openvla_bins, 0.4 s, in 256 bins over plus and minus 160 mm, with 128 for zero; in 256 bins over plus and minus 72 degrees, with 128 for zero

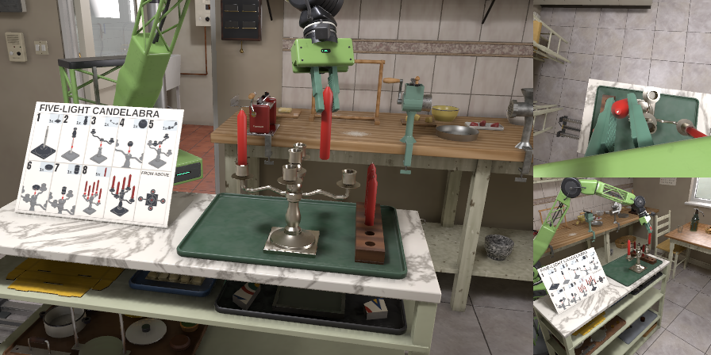R 116 -123 890, 8 99 -13, -98 6 -18, 19. Base. Camera 511, 1 -94 -34

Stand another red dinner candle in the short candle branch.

115 127 126 126 123 126 34 128 128 128
